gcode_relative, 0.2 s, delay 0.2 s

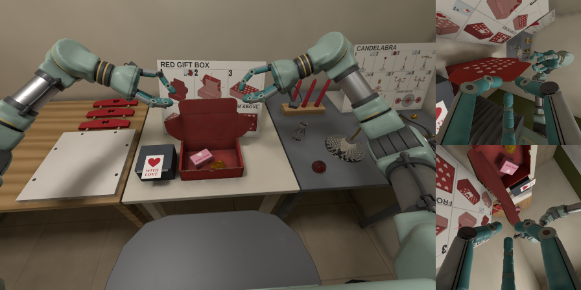R 567 -118 258, 3 87 -49, -51 44 74, 26, tips 0 -21 146, 18 11 146, -18 10 146. L 564 115 257, 5 -87 -50, 51 -41 76, 27, tips 0 22 147, 18 -11 146, -18 -11 146. Base. Camera 105 -4 561, 65 -4 -76, -6 -100 0

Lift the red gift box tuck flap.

T1 G91 G1 X0.5 Y12.0 Z-6.7 A0.0 B0.0 C0.0 S21.3
T1 M100 (thumb) 0.0 4.0 0.0
T1 M100 (index) -3.4 -2.1 -0.1
T1 M100 (middle) 3.3 -2.1 -0.1
T2 G91 G1 X0.2 Y-12.5 Z-6.1 A0.0 B0.0 C0.0 S22.3
T2 M100 (thumb) 0.0 -4.0 0.0
T2 M100 (index) -3.3 2.3 -0.1
T2 M100 (middle) 3.2 2.3 -0.1
